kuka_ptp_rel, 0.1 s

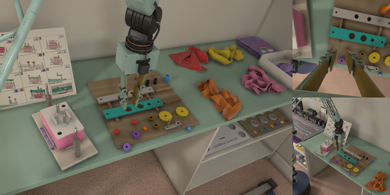R joints -37 39 116 2 27 -58, 569 411 148, -3 0 -100, 100 5 -3, 35. Torso joints 166. Base. Camera 234 -187 780, 42 62 -66, 88 -45 14

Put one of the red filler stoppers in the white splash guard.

PTP_REL {A1 0.56, A2 1.46, A3 -0.73, A4 0.36, A5 -0.58, A6 -0.59}
